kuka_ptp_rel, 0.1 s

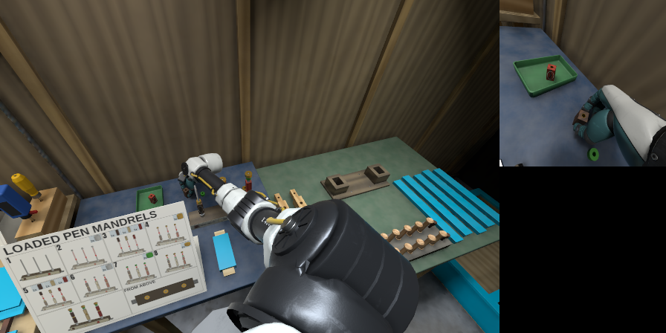R joints 30 25 50 43 -48 -10, 563 -426 820, 4 26 -97, 99 -17 0, 7, tips 15 31 124, 16 59 125, 7 45 63, -10 43 56, -22 42 51. Torso joints 447. Base. Head -58 45. Camera 35 -74 1552, 38 -60 -71, -85 -53 0

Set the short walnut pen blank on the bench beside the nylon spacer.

PTP_REL {A1 -0.30, A2 0.03, A3 0.50, A4 -0.09, A5 -0.12, A6 0.29}
GRIP(0.0)
